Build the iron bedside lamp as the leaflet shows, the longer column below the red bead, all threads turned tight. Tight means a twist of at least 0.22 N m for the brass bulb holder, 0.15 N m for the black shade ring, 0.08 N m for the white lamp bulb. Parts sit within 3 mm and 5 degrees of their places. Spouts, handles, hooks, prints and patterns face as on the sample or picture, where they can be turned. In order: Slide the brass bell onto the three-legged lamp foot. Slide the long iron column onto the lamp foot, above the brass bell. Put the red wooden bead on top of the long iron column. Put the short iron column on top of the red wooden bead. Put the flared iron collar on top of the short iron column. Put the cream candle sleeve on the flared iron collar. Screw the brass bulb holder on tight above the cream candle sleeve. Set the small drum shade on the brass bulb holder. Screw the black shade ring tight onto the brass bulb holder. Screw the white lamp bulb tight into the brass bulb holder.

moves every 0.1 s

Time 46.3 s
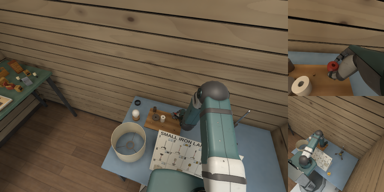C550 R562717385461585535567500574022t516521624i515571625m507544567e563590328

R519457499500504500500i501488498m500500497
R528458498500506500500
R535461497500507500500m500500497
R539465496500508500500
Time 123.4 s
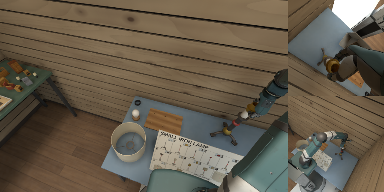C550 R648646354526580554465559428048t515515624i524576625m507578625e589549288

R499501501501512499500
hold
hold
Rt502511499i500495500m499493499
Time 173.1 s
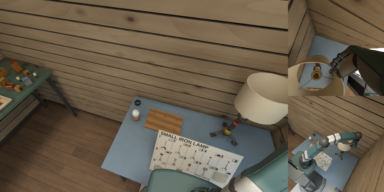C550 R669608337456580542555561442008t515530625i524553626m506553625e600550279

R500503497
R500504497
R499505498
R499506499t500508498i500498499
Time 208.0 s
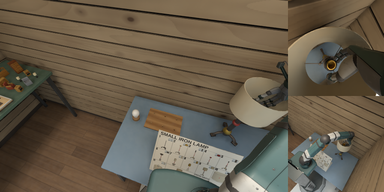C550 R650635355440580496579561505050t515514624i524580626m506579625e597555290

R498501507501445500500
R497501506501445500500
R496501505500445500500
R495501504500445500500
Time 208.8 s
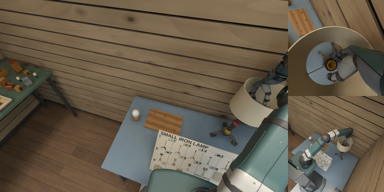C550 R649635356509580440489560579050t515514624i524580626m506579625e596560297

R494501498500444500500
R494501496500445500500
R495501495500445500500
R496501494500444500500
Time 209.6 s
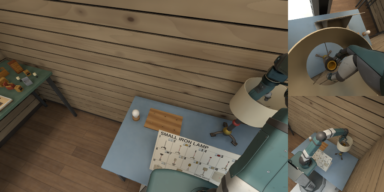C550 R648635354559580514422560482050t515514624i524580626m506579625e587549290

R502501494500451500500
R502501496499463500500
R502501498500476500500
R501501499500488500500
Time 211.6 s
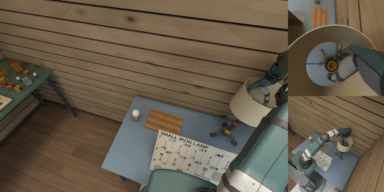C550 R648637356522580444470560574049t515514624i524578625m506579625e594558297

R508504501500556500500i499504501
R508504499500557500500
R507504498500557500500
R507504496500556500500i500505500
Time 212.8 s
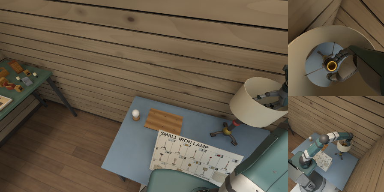C550 R650637354449580532568560459049t515514624i524577626m506579625e595552288

R494503494500556500500
R493503495499557501500i501508500
R494504497499557501500i500508500
R493504498500556501500i500508500
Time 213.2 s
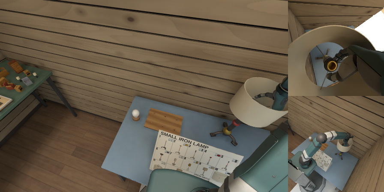C550 R649637353489580559515560422049t515514624i524578625m506580625e590547285

R493504499500556500500
R493504501499551501500
R494503502499543501500i500509500
R497499501500528500500
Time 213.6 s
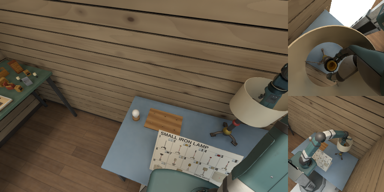C550 R648637353529580553462560430050t515514624i524579625m506580625e587546285

R499496500500512500500
R499496500500504500500
Ri500496500
R500501500i500493500
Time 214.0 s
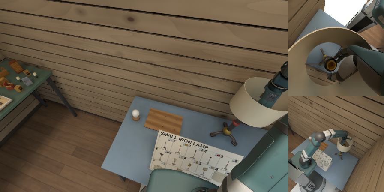C550 R648635353532580551458560432053t515514624i524584625m506580626e586545285

hold
hold
hold
R501501499500493500500
R502501499500484500500
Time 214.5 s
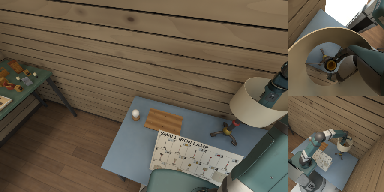C550 R648635353531580552459560432051t515514624i524580625m506580626e586545285

R504501499500471500500
R505501499500459500500
R506501499500452500500
R506501500500449500500
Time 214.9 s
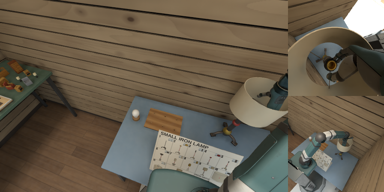C550 R649635353498580560503560420051t515514624i524580625m506580626e588546284

R506501502500447500500
R506501503500447500500
R505501504500447500500
R504501505500447500500
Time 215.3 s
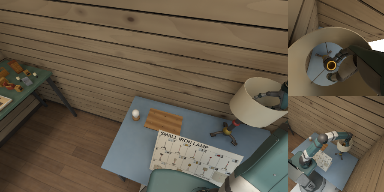C550 R650635354455580541558560446051t515514624i524580625m506580626e593550286

R503501506500450500500
R502501505501454500500
R500501504501465500500
R500501502500478500500
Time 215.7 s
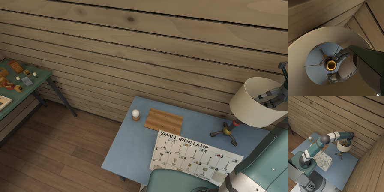C550 R650635354440580505579560493051t515514624i524580625m506580626e597554290

R500501501500490500500
hold
hold
hold
R500505500
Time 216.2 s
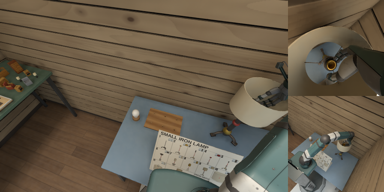C550 R650635354440580500580560500051t515514624i524580625m506580626e597555290

R500509500500502500500
R500507499500511500500
R499504497500523500500
R498503495500538500500
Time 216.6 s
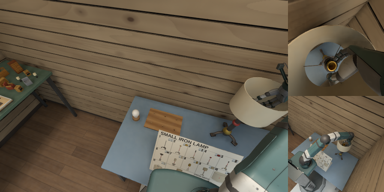C550 R650637354441580510579560487049t515514624i524578625m506580625e597554290

R496503493500548500500
R495503494500553500500m500499500
R494503495500555500500i500503501m501500500
R494503496499555501500m501500500
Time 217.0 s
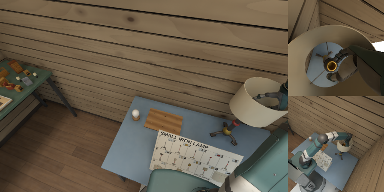C550 R650637354464580548549560437049t515514624i524577625m507579625e592548286

R493503498499554501500m500501500
R492503499499555501500i500504500m499500500
R492504500500554500500
R493503502500548500500i500505500
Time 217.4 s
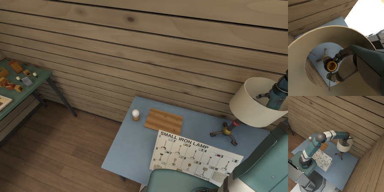C550 R649637353509580560488560421049t515514624i524577625m506579625e588546285

R495502502500541500500
R497499502499526501500i500506500
R498495501499511501500
R500496500500503500500
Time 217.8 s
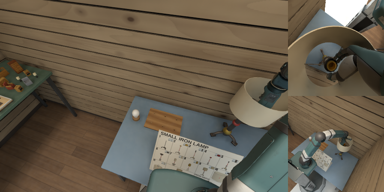C550 R648636353531580551458560432051t515514624i524582625m506579625e587546286

Ri500498500
Ri500497500
Ri500497500
R500500500500499500500t500493500i500505500m500507500
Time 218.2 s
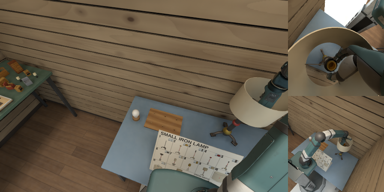C550 R648636353532580551458560432050t515515624i524580625m506579625e586545285

R500497500501496499500
R501494499502490498500
R502493498503477497500
R503493498504465494500
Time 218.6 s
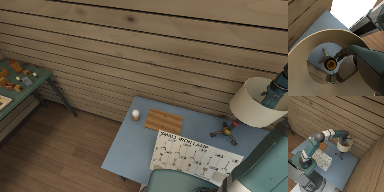C550 R649633353524578558472563427063t515508624i524586625m506586625e585544283

R504493498504456491500
R504494499503451489500
R505496500502450488500
R505498501500450486500
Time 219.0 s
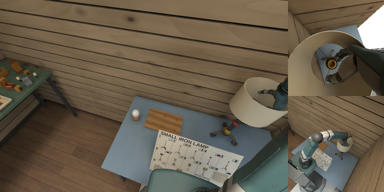C550 R649630353490574567533566432063t515508624i524586625m506586625e584540278

R504501502499450485500
R503502502498451483500
R502504503496451482500
R501505504495452482500
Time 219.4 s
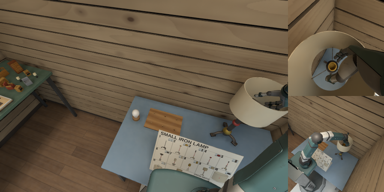C550 R649630353468580550580552469063t515508624i524586625m506586625e584540276

R500507505493453481500
R499509505493453479500
R497510504492453478500
R496510504490454478500
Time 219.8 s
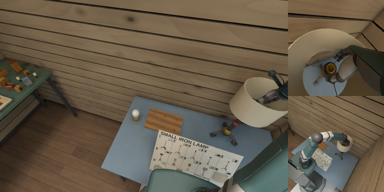C550 R649634354472595513591522537063t515508624i524586625m506586625e583540277

R496510504490455477500
R495512503489456476500
R494514502490460477500
R495517502491466479500
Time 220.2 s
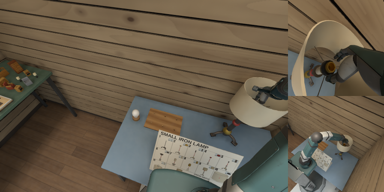C550 R649639354506599490555505583063t515508624i524586625m506586625e582540278

R497518501494479487500
R499516500497492495500
R499510500499498499500
hold
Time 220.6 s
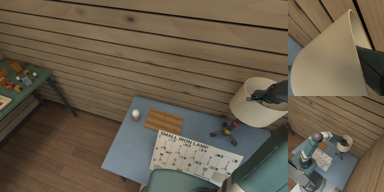C550 R649645354521597486538505592063t515508624i524586625m506586625e583541280

hold
hold
Rt500506500i500495500m500495500
hold
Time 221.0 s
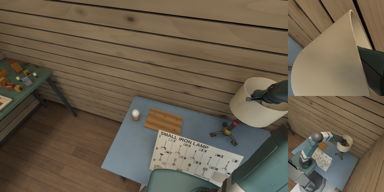C550 R649645355521597487538505592058t515510624i524583625m506583625e583541280

Rt500506500i500495500m500495500
Rt500504500i500495500m500495500
Rt500504500i500495500m500495500
Rt500504500i500499500m500495500
Ri500498500m500499500
Rt500511499i499495500m500496499
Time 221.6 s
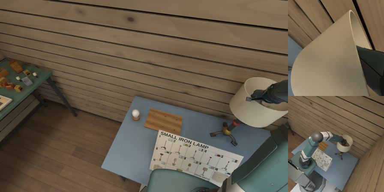C550 R649645355521597487538505592047t515516625i524579626m506578625e583541280

Rt501518497i499491499m500492498
Rt501519496i499490498m500491497
Rt502520496i499488498m500489497
R501501500501501501500
R501500500501503502500
R501500500502506504500m500490498
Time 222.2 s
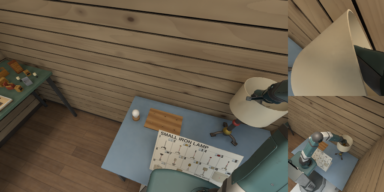C550 R649645355518597487541505591046t514517624i524578625m506577625e583541280

R502500500503510506500
R502500499504513508500
R503500499505516509500
R504500498507517509500t507521496
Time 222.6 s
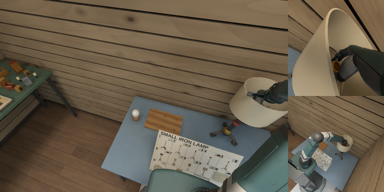C550 R649645355504600491558504581046t511516624i524576625m507577625e584541280

R504500498507518509500
R503500498507518509500t509521496i498491499
R503500498508518508500
R503500497509518507500
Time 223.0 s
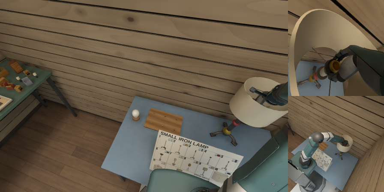C550 R649645355492600503576504564046t510516624i524576626m507577625e584541280

R502500497509517507500t511522496m499490498
R502500498508515506500
R502500497507512504500t515521496
R502500498505509503500
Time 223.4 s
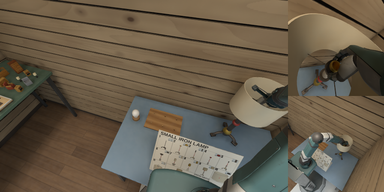C550 R649645355486598517587504549046t514516624i524576626m507578625e584541278

R502501497503506502500
hold
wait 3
R503501497
R504501495
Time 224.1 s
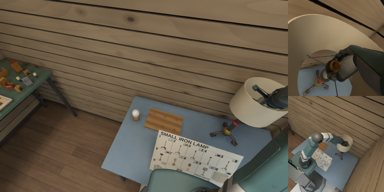C550 R649645355486597518588504547046t515517624i524576626m507578625e584540278

hold
hold
R504500495500502501500t506514498i499494499m499492498
Rt501503500i500499500m500498500
Rt500498500i500502500m500501500
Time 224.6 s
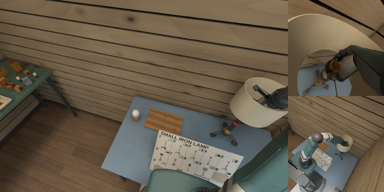C550 R649644354486597518588504547048t515515624i525577626m507579625e584540278

Rt500497500i499504500m500503500
R503501497t500494500i499507500m500506500
Rt500493500i499509500m499509500
Rt500495500i500505500m499508500
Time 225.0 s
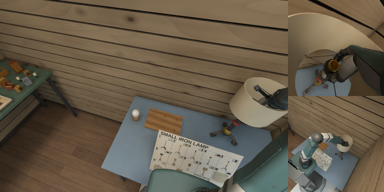C550 R650644354486597519589504546063t515509624i524586626m507587625e584540278

Rt500498500m500502500
Rm500498500
Rm500497500
hold
Rm500498500
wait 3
R499501501
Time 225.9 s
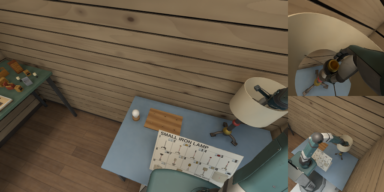C550 R650644354486597519589504546063t515508624i524586626m507586626e584540278

R498501502m500499499
hold
hold
Rm500501501
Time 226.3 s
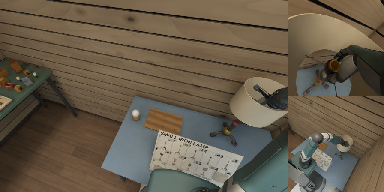C550 R649644354485597519589505546063t515508624i524586626m507585625e584540278

R500501500498497499500
R500501501496493497500
R499501502492486495500
R498501502488479492500
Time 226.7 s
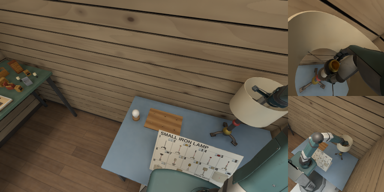C550 R649645354489599508581504558063t515508624i524586626m507586626e584541279

R498500503486472488500
R497501503486469485500
R497501503488471485500
R497501502491476487500
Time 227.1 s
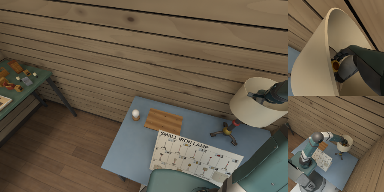C550 R649644355508599490554504584063t515508624i524586626m507586626e584541280

R497501501494483490500
R498501500497490493500
R499502500499495497500
hold
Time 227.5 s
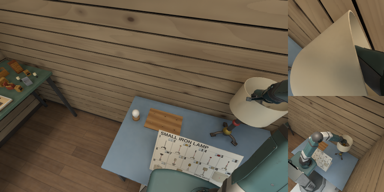C550 R649645355521597487538504592063t515508624i524586626m507586626e583541280

hold
hold
Rt500505500i500497500m500495500
hold
Rt500505500i500497500m500494500
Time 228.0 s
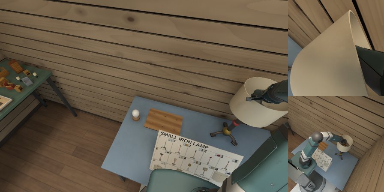C550 R649645355521597487538504592057t515511624i524584626m507582626e583541280

Rt500504500i500496500m500494500
Rt500504500i500496500m500494500
Rt500504500i500496500m500494500
Rt500499500i500494499m500499499
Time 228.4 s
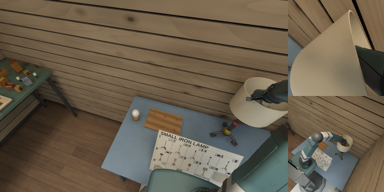C550 R649645355521597487538504592050t515513625i524578625m507577626e583541280

Rm500500499
Rt500504500i500498500m500496499
Rt501514498i499495499m500491498
Rt501523496i499490499m499488497
Rt501525495i499488498m499487496
Ri499487498m499486496
R500500500500501501500
R501500500501503502500
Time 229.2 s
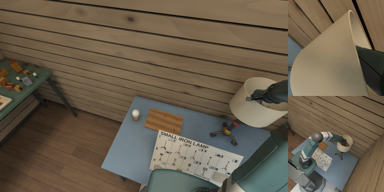C550 R649645355520597487539504592046t515515624i524577625m506576625e583541280

R501500499502507504500
R501500499503510506500
R502500499504513508500
R503500498505516509500t505525495i498489498
